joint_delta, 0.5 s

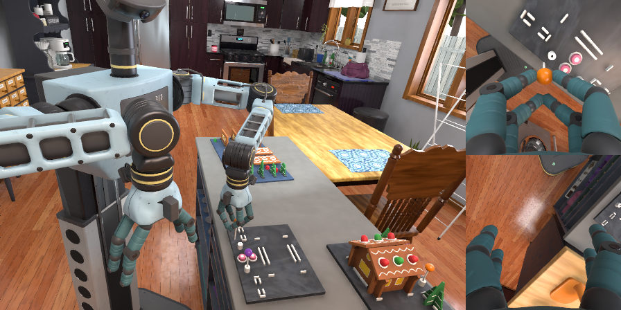R joints -14 101 30 135 -72 93 160, 332 -292 290, 0 0 -100, 36 93 0, 112, tips 19 -66 131, 19 66 131, -19 66 131, -19 -66 131. L joints 88 26 -105 114 -98 77 71, 363 39 114, 0 1 -100, 95 -31 -1, 16, tips 19 17 130, 19 -14 130, -19 -5 130, -19 5 130. Torso joints 780. Base. Camera 557 -601 653, -29 86 -43, 93 35 8

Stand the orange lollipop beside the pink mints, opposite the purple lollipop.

R500499500499500500499500i500500500m500500500r500500500 L499497501496498497500485t500487495i500520491m500519489r500481489 B500500500
